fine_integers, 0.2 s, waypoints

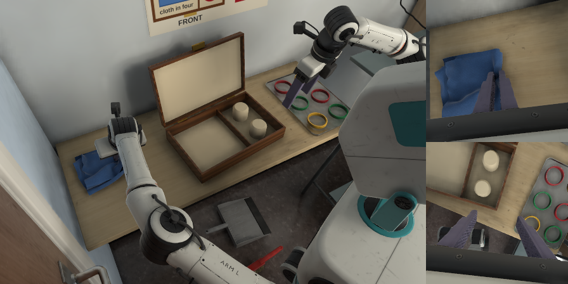R 407 -264 1013, 21 -1 -98, -7 -100 0, 82. L 746 165 839, 46 -7 -88, -32 -94 -9, 10. Base. Camera 129 434 1652, 41 -48 -77, -74 -67 2
40744,-26449,101300,31187,-1155,3270,8241,74584,16546,83906,-29942,5290,-7594,1031,0,0,0

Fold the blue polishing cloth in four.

40841,-26447,101310,31185,-1154,3261,8241,74812,17466,83552,-29946,5238,-7578,582,-1,0,0
